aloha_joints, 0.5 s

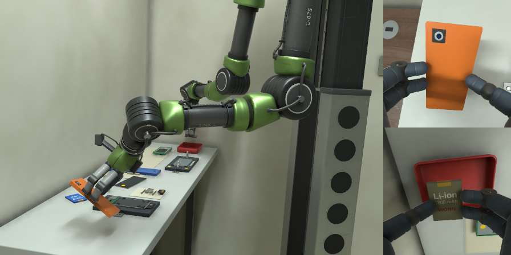R joints 70 7 80 -30 -56 -131, 198 -686 69, 0 -1 -100, 34 94 -1, 30, tips 0 -23 129, 12 24 131, -12 24 131. L joints 10 -3 90 41 -79 44, 544 212 94, 57 0 -82, -28 -94 -19, 45, tips 0 31 129, 12 -31 131, -12 -31 131. Torso joints 779. Base. Camera 442 1075 410, -13 -98 -17, -99 13 5
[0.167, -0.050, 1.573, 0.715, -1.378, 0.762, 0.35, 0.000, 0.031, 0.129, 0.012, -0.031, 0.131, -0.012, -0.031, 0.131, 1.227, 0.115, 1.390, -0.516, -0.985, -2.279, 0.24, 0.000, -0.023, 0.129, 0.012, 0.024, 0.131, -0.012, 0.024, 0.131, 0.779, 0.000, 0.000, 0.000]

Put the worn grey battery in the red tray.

[0.168, -0.050, 1.574, 0.715, -1.379, 0.762, 0.23, 0.000, 0.007, 0.115, 0.012, -0.012, 0.123, -0.012, -0.012, 0.123, 1.209, 0.143, 1.171, -0.602, -0.828, -2.141, 0.12, 0.000, -0.015, 0.126, 0.012, 0.017, 0.128, -0.012, 0.017, 0.128, 0.779, 0.000, 0.000, 0.000]
